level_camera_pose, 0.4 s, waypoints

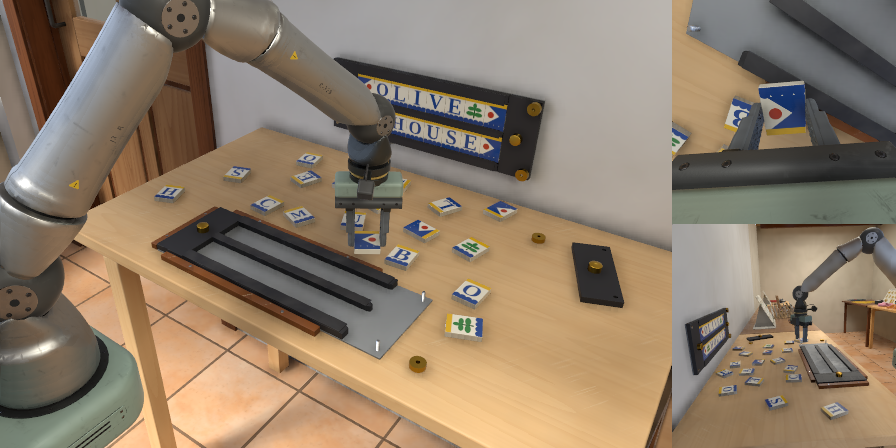R 55 578 874, 0 100 0, -100 0 2, 44. Base. Camera 1512, 0 53 85, 100 0 0
R514644469500600500400500502044 B500500500

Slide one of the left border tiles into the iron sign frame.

R525647446500600500416500554034
